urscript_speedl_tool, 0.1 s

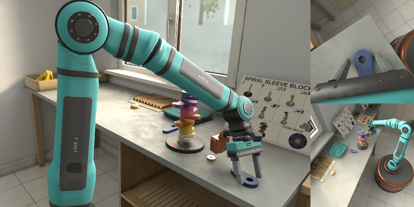R 324 445 695, 18 91 -38, -91 0 -42, 73. Base. Camera 467, 1 28 96, 100 -3 0

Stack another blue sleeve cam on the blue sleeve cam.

speedl(in_tool([-0.001, 0.003, 0.005, 0.00, 0.00, 0.00]), a=5)
rq_move(142)
set_base([0.000, 0.000, 0.00])
